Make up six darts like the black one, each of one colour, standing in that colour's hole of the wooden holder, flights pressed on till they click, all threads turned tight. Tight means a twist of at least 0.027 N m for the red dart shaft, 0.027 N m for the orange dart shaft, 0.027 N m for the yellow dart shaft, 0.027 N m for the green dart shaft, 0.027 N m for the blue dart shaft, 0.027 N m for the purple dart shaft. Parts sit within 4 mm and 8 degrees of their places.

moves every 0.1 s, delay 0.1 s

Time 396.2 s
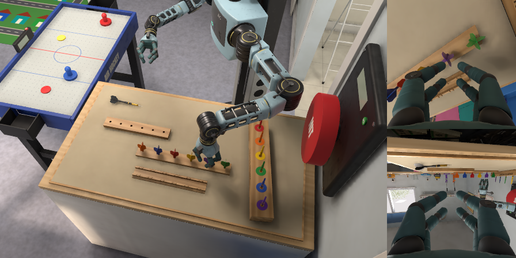C554 R446752544492519402600500492015t518484631i519516631m481516631r481484631e501748655 L514758407500600499569499428020t518518631i519482631m481482631r481518631e584698437

hold
hold
L500500501500500500500
hold
hold
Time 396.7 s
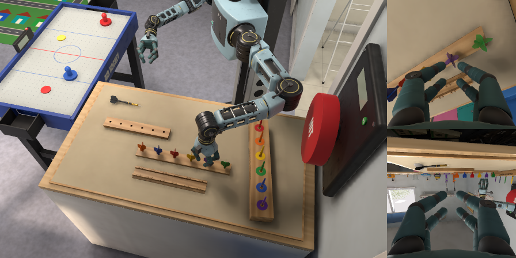C554 R446752544492519402600500492015t518484631i519516631m481516631r481484631e501748655 L513758408500600500571500429020t518518631i519482631m481482631r481518631e584698437

L501499501
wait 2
L501502501
L501507501
L501513501
L501518501500499500500
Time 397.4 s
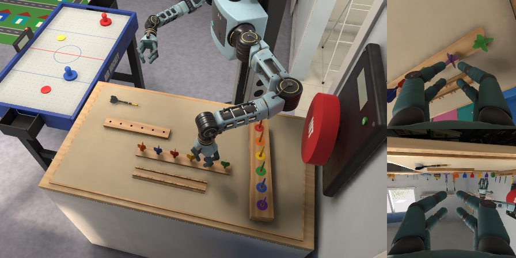C554 R446752544492519402600500492015t518484631i519516631m481516631r481484631e501748655 L513760408500600500571500429020t518518631i519482631m481482631r481518631e584698437

L501521501
L501521501
L501517501
L501512501
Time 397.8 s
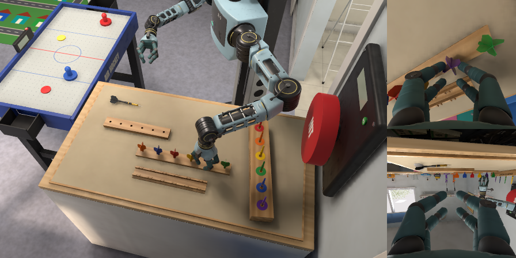C554 R446752544492519402600500492015t518484631i519516631m481516631r481484631e501748655 L513766408500600500571500430020t518518631i519482631m481482631r481518631e583698437

L501506501
hold
L501500502
hold
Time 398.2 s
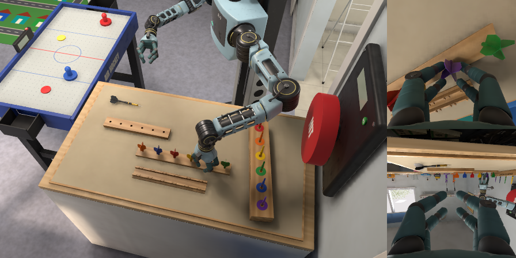C554 R446752544492519402600500492015t518484631i519516631m481516631r481484631e501748655 L513770408500600500571500430020t518518631i519482631m481482631r481518631e583699436

hold
hold
Lt500494500i500505500m500506500r500495500
hold
Lt500494500i500505500m500506500r500495500
